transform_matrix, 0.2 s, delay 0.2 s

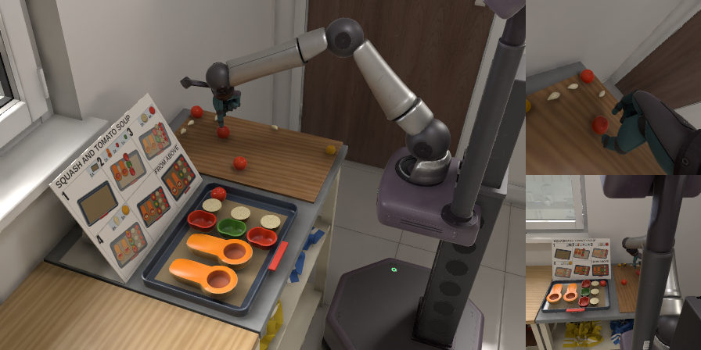R 677 -36 86, 0 0 -100, 28 -96 -1, 28, tips 15 17 124, 15 77 125, 6 43 74, -10 40 66, -22 39 60. Base. Camera 33 1331 1080, 27 -73 -63, -93 -36 1
matrix: 0.961 0.277 -0.004 0.677 0.277 -0.961 0.005 -0.036 -0.003 -0.006 -1.000 0.086; gripper: 0.028; thumb: 0.015 0.017 0.124; index: 0.015 0.077 0.125; middle: 0.006 0.043 0.074; ring: -0.010 0.040 0.066; little: -0.022 0.039 0.060
base: 0.000 0.000 0.000

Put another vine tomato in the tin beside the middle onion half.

matrix: 0.968 0.251 -0.002 0.680 0.251 -0.968 0.003 -0.043 -0.001 -0.003 -1.000 0.083; middle: 0.006 0.044 0.074; ring: -0.010 0.041 0.065; little: -0.021 0.040 0.059
